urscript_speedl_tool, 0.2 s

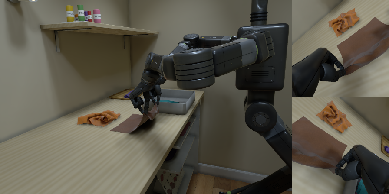R 47 302 1107, 14 98 -14, -91 18 36, 0, tips 15 37 125, 17 50 125, 6 45 63, -10 43 56, -22 42 51. L -14 278 882, 20 98 -1, 90 -18 -39, 0, tips 16 -41 125, 16 -54 125, 7 -45 63, -10 -43 56, -22 -42 51. Base. Camera 1191, 0 24 97, 100 2 0

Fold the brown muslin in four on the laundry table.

speedl(in_tool([-0.004, -0.038, 0.045, 0.35, -0.03, 0.01]), a=5) # right
rq_move(255) # right
set_thumb([0.000, 0.000, 0.000]) # right
set_index([0.000, 0.000, 0.000]) # right
set_middle([0.000, 0.000, 0.000]) # right
set_ring([0.000, 0.000, 0.000]) # right
set_little([0.000, 0.000, 0.000]) # right
speedl(in_tool([-0.002, 0.043, 0.055, -0.31, 0.04, 0.01]), a=5) # left
rq_move(255) # left
set_thumb([0.000, 0.000, 0.000]) # left
set_index([0.000, 0.000, 0.000]) # left
set_middle([0.000, 0.000, 0.000]) # left
set_ring([0.000, 0.000, 0.000]) # left
set_little([0.000, 0.000, 0.000]) # left
set_base([0.000, 0.000, 0.00])
